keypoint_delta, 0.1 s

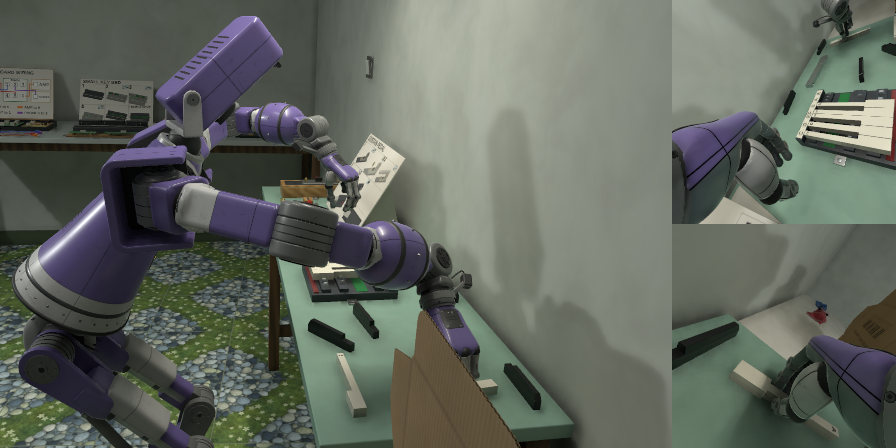R 243 575 857, 4 99 -15, 29 -16 -95, 7, tips 15 34 124, 24 56 125, 7 56 125, -10 40 63. L 32 443 1495, 0 100 0, -87 0 50, 26, tips 15 -26 124, 24 -67 125, 6 -68 126, -10 -40 66. Base. Camera 1415, 1 32 95, 100 -5 0

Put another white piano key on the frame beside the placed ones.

R500493500502499493498501507t501510497i499495498m499494497r500500497 L500500500496500502504500498t500500500i500500500m500500500r500500499
